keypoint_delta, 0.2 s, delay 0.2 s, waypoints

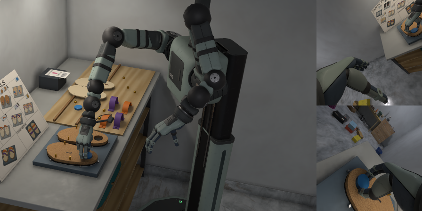R -202 999 1380, -1 100 0, -19 0 -98, 32, tips 12 15 104, 20 61 105, 6 59 105, -9 37 47. L 82 755 1119, 0 100 1, 94 -1 33, 81, tips 13 10 103, 18 -89 104, 3 -90 105, -11 -90 102. Base. Camera 1051, 4 48 88, 100 -9 0

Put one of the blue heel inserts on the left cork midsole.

R500502500500499506498499497t500499500i500501500m500501500r500500500 L500500500499500500499500500 B500500500
